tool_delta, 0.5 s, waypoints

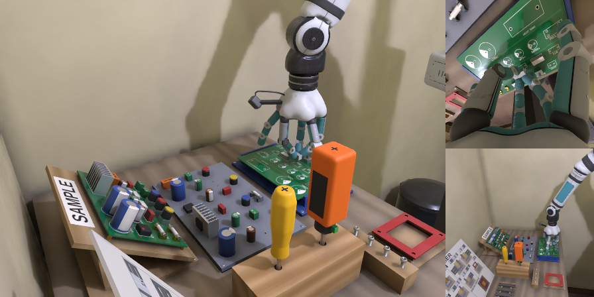R 159 363 692, 0 100 0, 83 1 56, 7, tips 0 -12 146, 89 -29 145, 7 10 146, -7 10 146, -90 -30 145. Base. Camera 420, -1 45 89, 100 3 0

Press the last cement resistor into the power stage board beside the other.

R503504512499500505493t500511494i500500500m495492495r506492495l500500500 B500500500
